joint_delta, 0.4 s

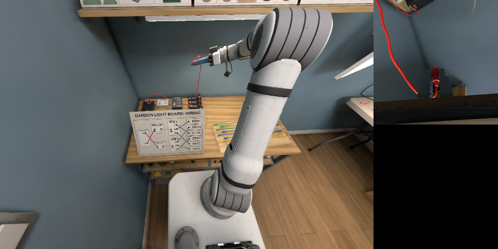R joints 17 23 97 72 83 -103, 620 52 451, 23 91 -34, -91 32 25, 11. Torso joints 520. Base. Camera -3 145 772, 59 -4 -80, -7 -100 0

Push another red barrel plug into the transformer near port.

R483518492509489484490 B500500500
